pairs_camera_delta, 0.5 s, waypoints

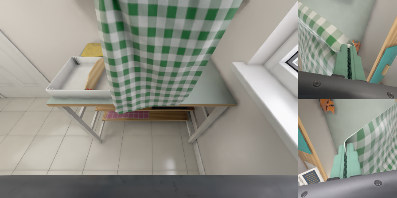R 173 -245 182, -1 0 100, 0 100 0, 2. L -117 -241 185, 2 -1 100, 1 -100 -1, 3. Base. Head 0 52. Camera 1278, 0 -61 -79

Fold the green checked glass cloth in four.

R: position x=+0 y=+51 z=+71 rotation rx=-3.5 ry=+0.9 rz=-0.1 grip=-2 | L: position x=-5 y=+51 z=+69 rotation rx=-3.5 ry=-0.6 rz=-0.3 grip=+2
